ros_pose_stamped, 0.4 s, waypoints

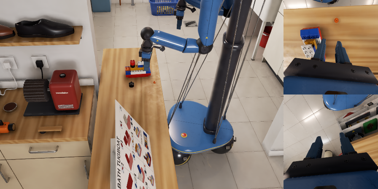R 236 -217 157, 0 0 -100, 0 100 0, 50. L 368 258 106, 0 -1 -100, -5 100 -1, 30. Base. Camera 100 1519 1034, 17 -73 -67, -97 -23 0
right_pose: {position: {x: 0.2361, y: -0.2171, z: 0.1567}, orientation: {x: -0.002, y: 1.000, z: 0.000, w: 0.001}}
right_gripper: {position: 0.0495}
left_pose: {position: {x: 0.3677, y: 0.2583, z: 0.1064}, orientation: {x: -0.027, y: 1.000, z: -0.005, w: 0.002}}
left_gripper: {position: 0.0296}
base: {forward: 0.0000, left: 0.0000, turn_left: 0.000}

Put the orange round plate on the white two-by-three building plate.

right_pose: {position: {x: 0.2366, y: -0.2173, z: 0.1574}, orientation: {x: -0.002, y: 1.000, z: 0.000, w: 0.001}}
left_pose: {position: {x: 0.3227, y: 0.2662, z: 0.0584}, orientation: {x: 0.082, y: 0.997, z: 0.000, w: 0.001}}
base: {forward: -0.0001, left: -0.0001, turn_left: -0.001}
